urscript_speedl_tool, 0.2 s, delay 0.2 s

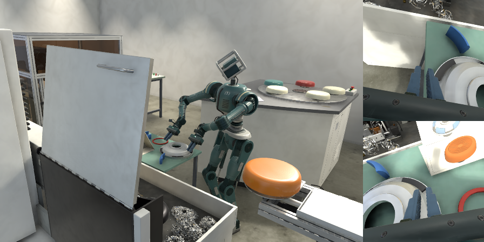R -100 865 2107, -60 59 -54, -67 -1 74, 13. L 86 865 1903, -53 69 -50, -69 -1 73, 13. Base. Camera 1747, 1 32 95, 100 -3 0

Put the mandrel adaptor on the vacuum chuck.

speedl(in_tool([-0.067, 0.052, -0.043, -0.12, 0.02, 0.07]), a=5) # right
rq_move(226) # right
speedl(in_tool([-0.051, 0.067, -0.011, -0.10, 0.02, 0.13]), a=5) # left
rq_move(225) # left
set_base([0.000, 0.000, 0.00])
